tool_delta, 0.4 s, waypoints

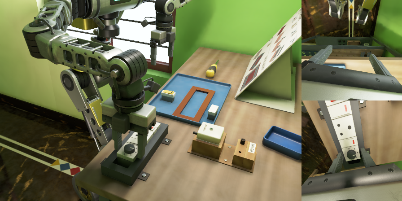R -41 422 485, 0 100 0, 90 0 -43, 52. L 58 413 1042, 0 100 0, 61 0 79, 110. Camera 470, 1 51 86, 100 -2 0

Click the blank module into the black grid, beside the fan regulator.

R509502466500500493499 L500500500
